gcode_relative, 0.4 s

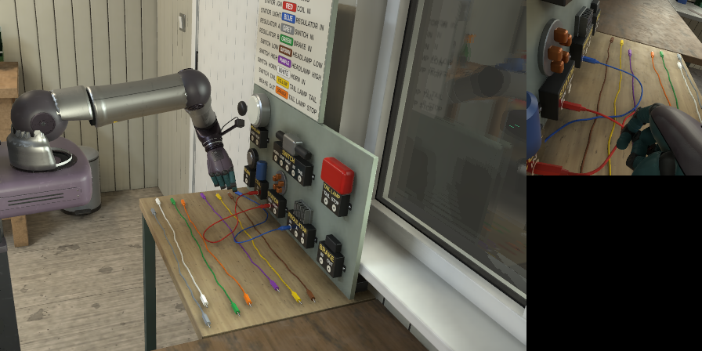R 613 108 78, 34 -14 -93, -34 -94 2, 21, tips 17 22 107, 17 72 108, 6 43 74, -10 40 66, -22 39 59. Base. Camera -78 -1161 742, 49 78 -39, 86 -50 7

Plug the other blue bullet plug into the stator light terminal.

G91 G1 X11.5 Y26.4 Z-10.6 A0.1 B0.2 C-0.5 S20.7
